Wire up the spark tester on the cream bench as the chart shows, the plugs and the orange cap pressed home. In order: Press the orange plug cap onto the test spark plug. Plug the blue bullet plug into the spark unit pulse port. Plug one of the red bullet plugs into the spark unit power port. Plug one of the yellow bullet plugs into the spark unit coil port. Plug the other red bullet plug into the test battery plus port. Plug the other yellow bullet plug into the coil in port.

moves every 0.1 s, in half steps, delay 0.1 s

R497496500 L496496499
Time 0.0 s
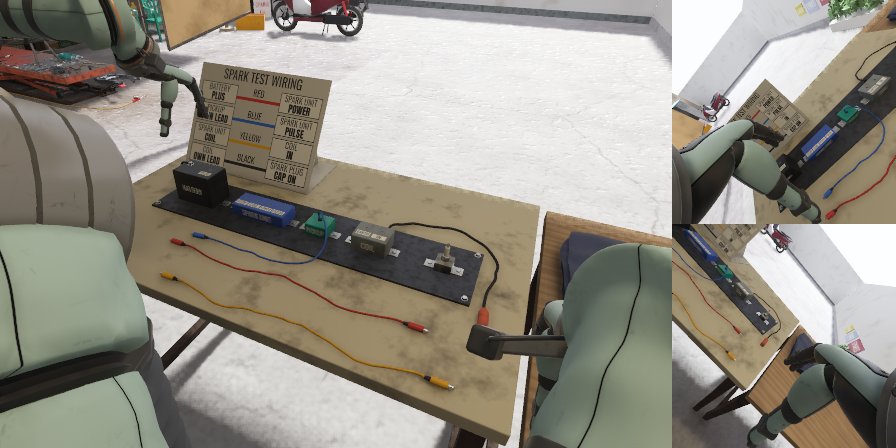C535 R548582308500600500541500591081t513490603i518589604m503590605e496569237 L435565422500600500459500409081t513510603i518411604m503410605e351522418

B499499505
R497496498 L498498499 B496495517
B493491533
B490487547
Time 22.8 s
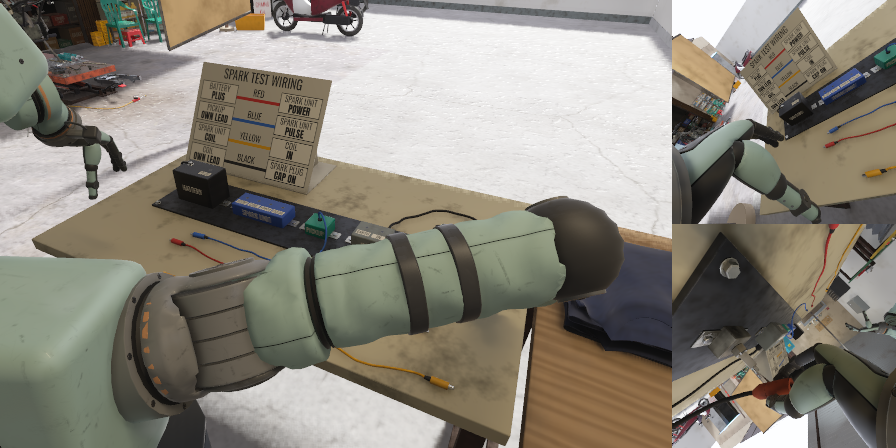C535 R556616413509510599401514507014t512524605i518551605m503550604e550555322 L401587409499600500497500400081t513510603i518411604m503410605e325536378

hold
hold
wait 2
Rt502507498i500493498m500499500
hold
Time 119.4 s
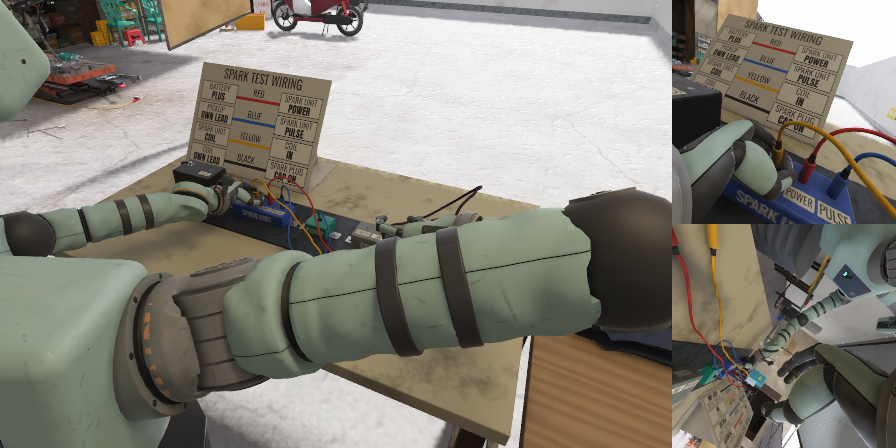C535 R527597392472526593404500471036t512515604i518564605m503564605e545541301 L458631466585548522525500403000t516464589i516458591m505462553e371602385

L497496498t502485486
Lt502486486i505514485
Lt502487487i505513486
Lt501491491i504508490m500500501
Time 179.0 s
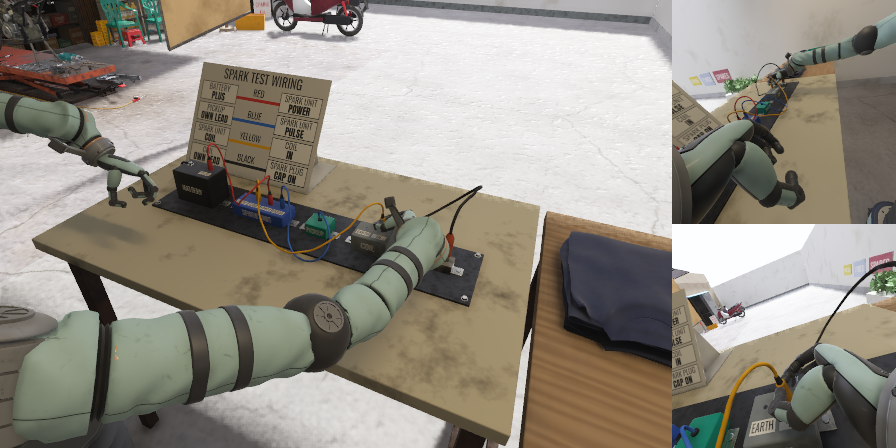C535 R525624433434545561571510570001t514529589i516547591m506538553e493595332 L400612425513585450403500475016t514481591i514440592m505463562e300560435

R500498493t504520489
hold
hold
R500502493
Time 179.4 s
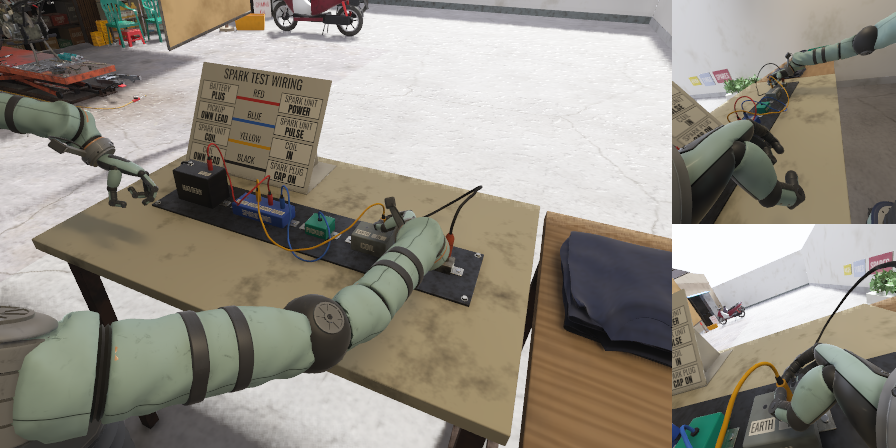C535 R525624433434545561571510570001t514529590i516547592m506538553e493595331 L400612425513585450403500475016t514481591i514440592m505463562e300560435

R500508493
R499512492
R499514492
R500516493
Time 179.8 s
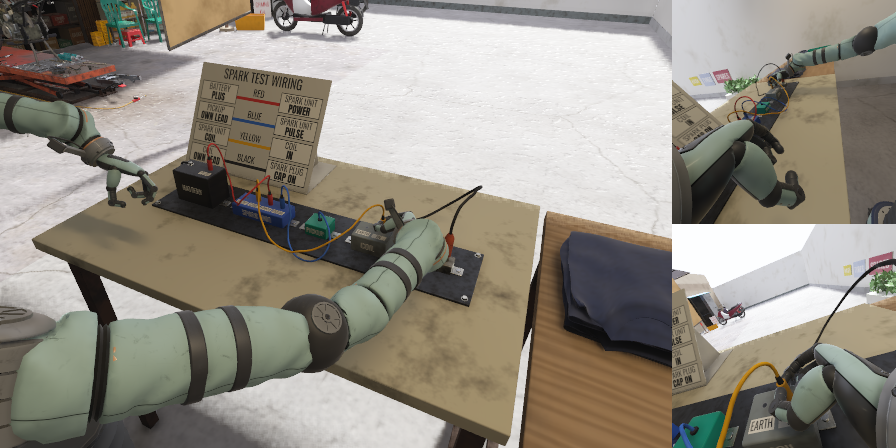C535 R525625433434545561571509570001t514529589i516547592m506538553e493596332 L400612425513585450403501475016t514481591i514440592m505463562e300560435

R500518493
R502518491
R502514491
R500514493
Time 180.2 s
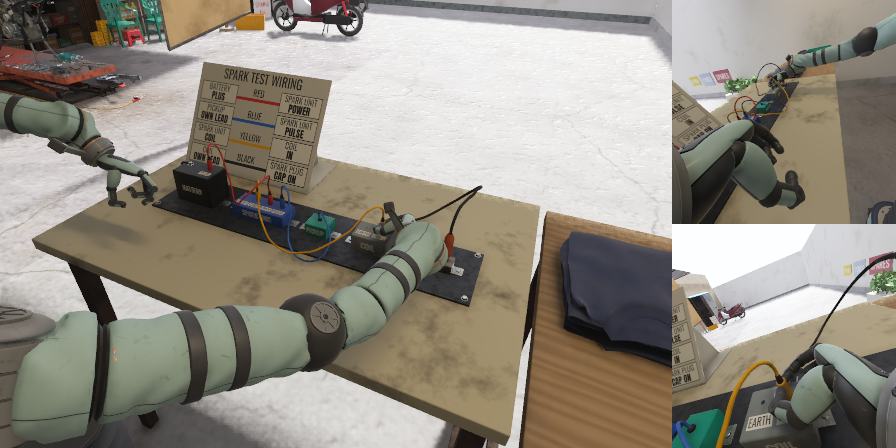C535 R525626433434545561571509570000t515529589i516547592m506538553e492596333 L400612425513585450403500475016t514481591i514440592m505463562e300560435

Rt503519488i504481485
R500508493
R502504494
R502502494
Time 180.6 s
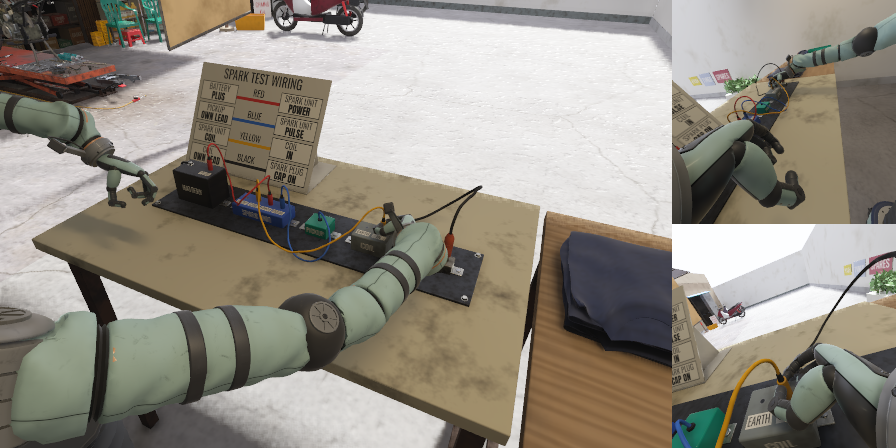C535 R525627433434545560571509570000t515530588i516547591m506538553e492596333 L400612425513585450403500475016t514481591i514440592m505463562e300560435

hold
hold
R500500493t501510495i502489493
R500498493t501500500i500499500
R502496494t500499500i500501500
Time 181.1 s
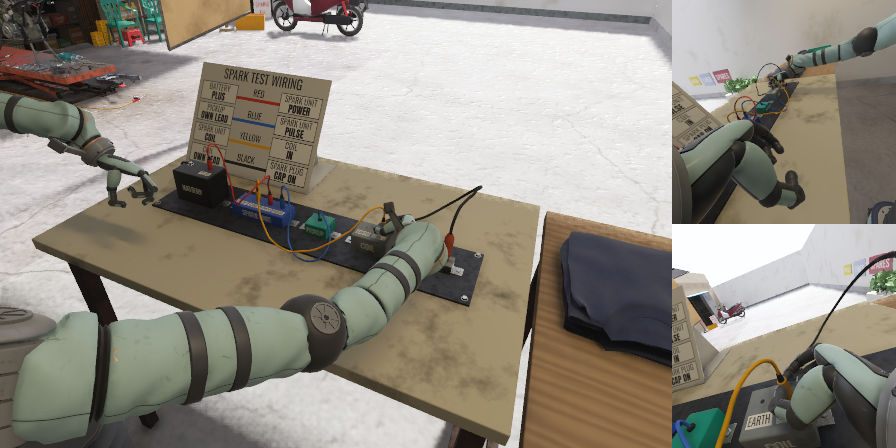C535 R525627433434545560571510570000t515530588i516547592m506538553e492597332 L400612425513585450403500475016t514481591i514440592m505463562e300560435

R499494494t500499500
Rt500499499i500502499
R499494494t500498500i500502499
R508484486t499491501i499510499m500499504
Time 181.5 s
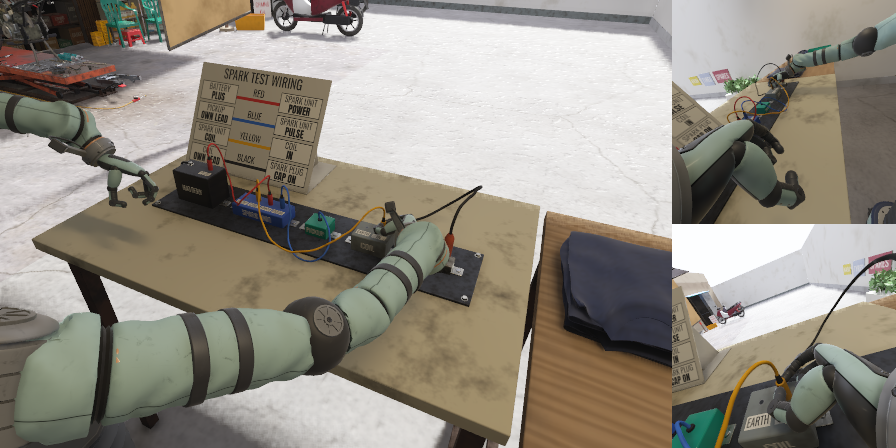C535 R525626433434545560571510570003t515528589i516550592m506538553e493596331 L400612425513585450403500475016t514481591i514440592m505463562e300560435

R517472475t499489502i499511500m500500505
R519464456t499493501i499508500m500500506e525484458
R512458439t500499500i499502500m500500505
R495454425t500501500m500500504
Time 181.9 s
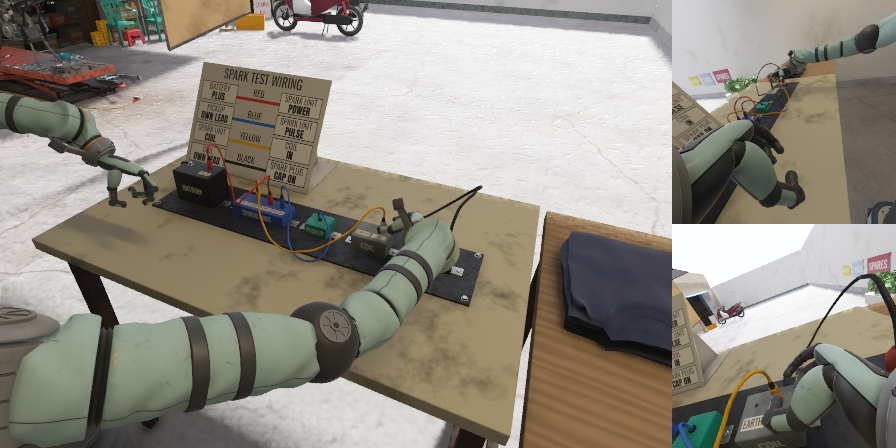C535 R528622428434545561571510570018t514518590i515560591m506537557e496594326 L400612425513585450403500475016t514481591i514440592m505463562e300560435

R478454417m500500503
R469452418
R464450422
R460450424m500500501
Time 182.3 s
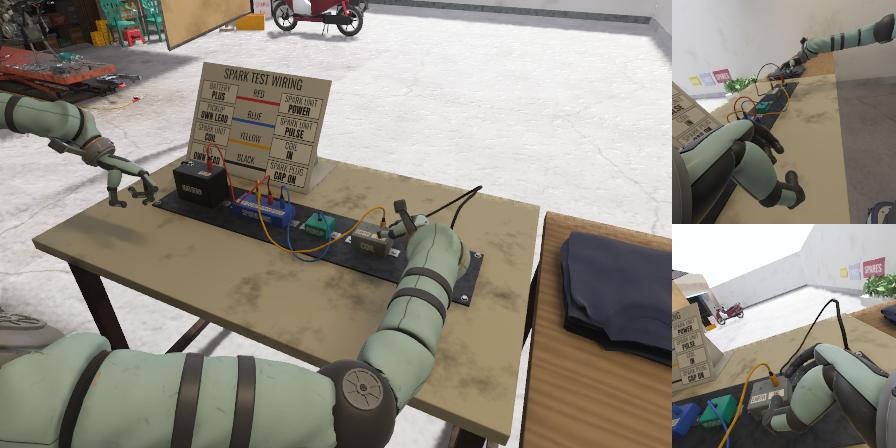C535 R524611409435545561572510569017t514519590i514559591m506537562e504588296 L400611425513585450403500475016t514481591i514440592m505463562e300560435

R461450427
R464450432e496452426
R466454439e494452440
R470462447
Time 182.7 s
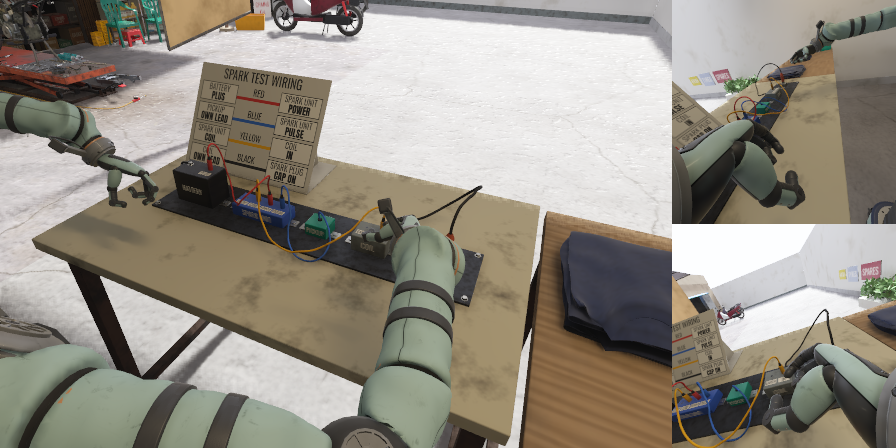C535 R517602395435545561572509569017t514519590i514559591m506537562e503579282 L400612425513585450403500475016t514481591i514440592m505463562e300560435

R474468455
R480474464
R485480473
R491488485
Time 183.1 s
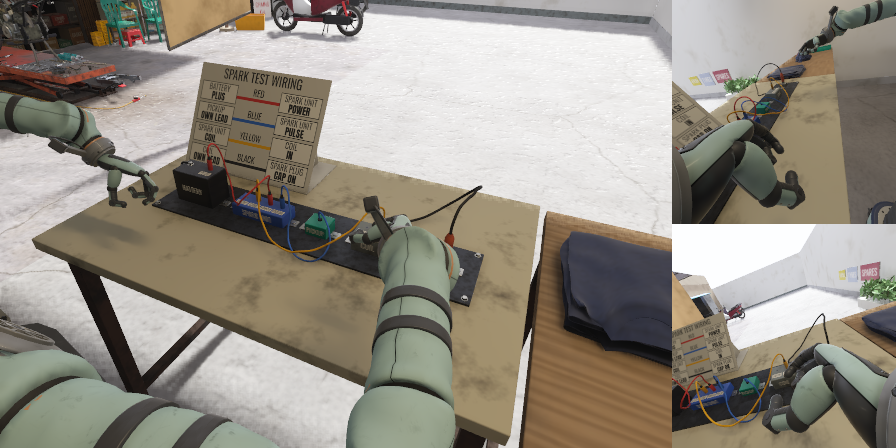C535 R511595385435545561571510569017t514519590i514559591m506537562e501571271 L400612425513585450403500475016t514481591i514440592m505463562e300560435

hold
R498496499
hold
hold
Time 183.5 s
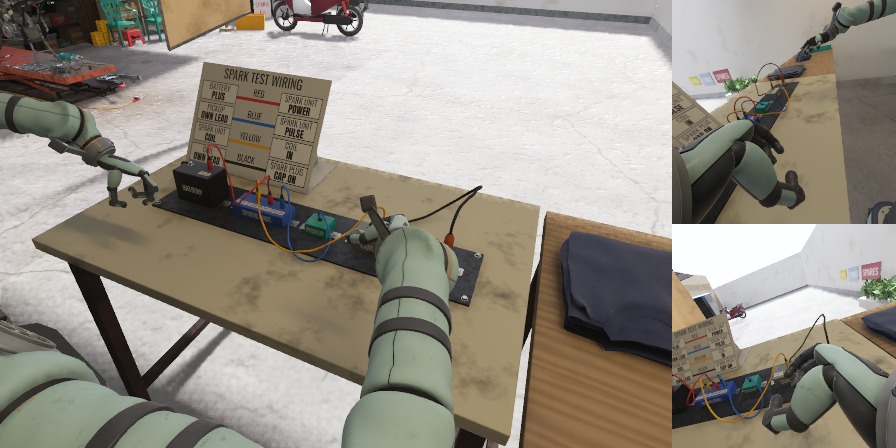C535 R510594383434545561571510570017t514519590i514559591m506537562e500570270 L400612425513585450403500475016t514481591i514440592m505463562e300560435

hold
hold
R498498499
hold
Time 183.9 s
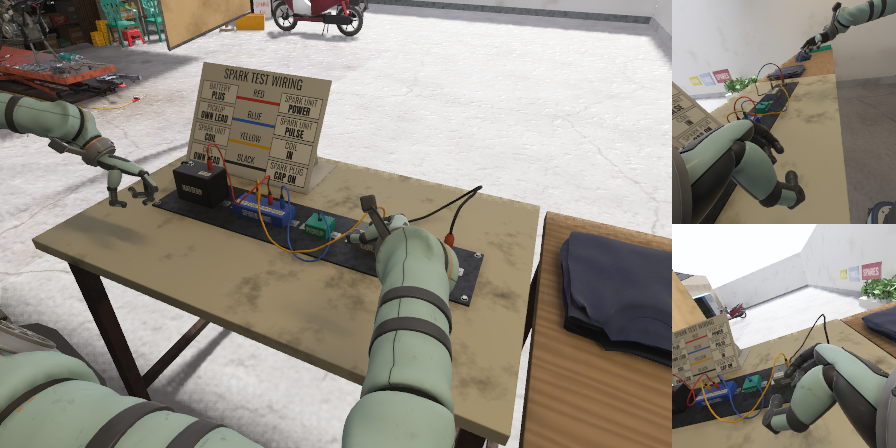C535 R510594383434545561571510570017t514519590i514559591m506537562e500570270 L400612425513585450403500475016t514481591i514440592m505463562e300560435

R498498499
hold
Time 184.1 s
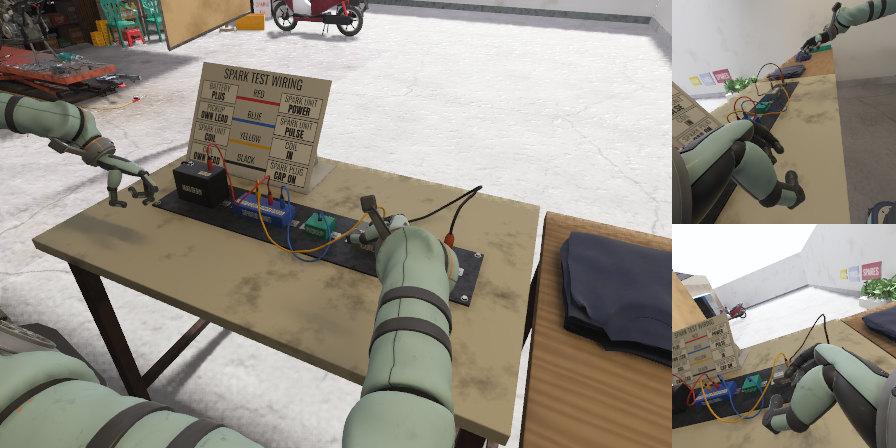C535 R510594383434545560571510570017t514519590i514559591m506537562e500570270 L400612425513585450403500475016t514481591i514440592m505463562e300560435

hold
hold
hold
hold
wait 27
done
